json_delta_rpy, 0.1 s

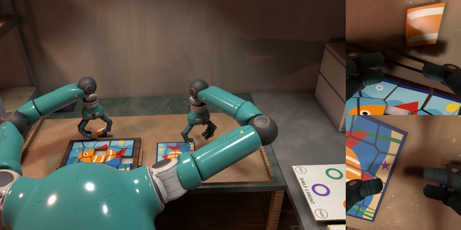R 458 -378 65, 1 1 -100, 34 -94 0, 46, tips 0 -32 129, 12 30 131, -12 31 131. L 576 37 50, -1 -1 -100, 23 -97 1, 43, tips 0 30 130, 12 -29 131, -12 -30 131. Base. Camera -623 -215 900, 84 -5 -55, -9 -100 -4

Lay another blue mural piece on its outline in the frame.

{"right": {"position": {"x": 0.2, "y": -6.4, "z": -0.1}, "rotation": {"roll": 0.0, "pitch": 0.1, "yaw": -7.6}}, "left": {"position": {"x": 9.0, "y": -2.4, "z": -0.1}, "rotation": {"roll": 0.0, "pitch": 0.1, "yaw": 0.4}}}
